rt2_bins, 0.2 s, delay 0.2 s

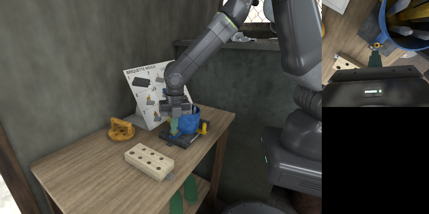R 504 78 71, 0 0 -100, -86 -50 0, 0. Camera 332 614 418, 36 -84 -41, -92 -39 0

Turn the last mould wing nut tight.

0 143 125 128 128 128 128 255
